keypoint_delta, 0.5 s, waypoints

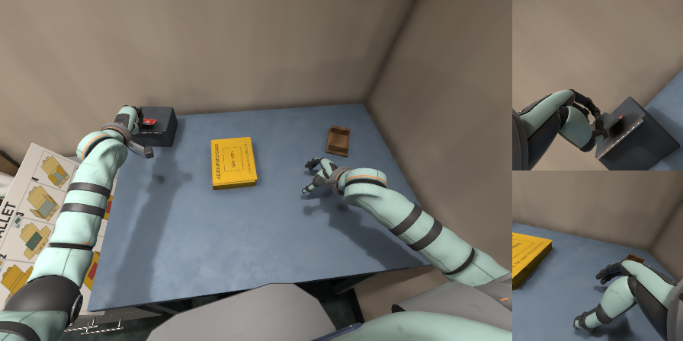R 158 561 365, -49 86 13, 25 0 97, 70, tips 13 -2 104, 18 81 105, 3 81 105. L -316 499 504, -4 82 57, 7 58 -81, 0, tips 15 -34 90, 17 -43 92, 5 -37 53. Base. Head -17 50. Camera 1390, 2 82 57, 100 -3 0

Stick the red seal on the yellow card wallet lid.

R500500500498500496501500504t500500500i500500500m500500500 L523457507499501499498501499t501495498i500505497m500500500 B500500500 E501500
